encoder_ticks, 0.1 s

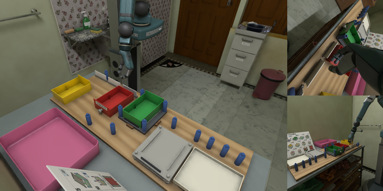R joints 64 29 126 3 -60, 232 -409 967, -46 -25 -85, 88 -24 -40, 16, tips 15 31 124, 24 62 125, 6 63 125. Torso joints 739. Base. Camera 825 -1010 1486, -46 63 -63, 80 60 2
2781,2378,3481,2077,1368,16,15,31,124,24,62,125,6,63,125,739,0,0,2048

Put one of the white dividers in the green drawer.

2814,2369,3510,2034,1430,16,15,31,124,24,61,125,6,63,125,739,0,0,2048
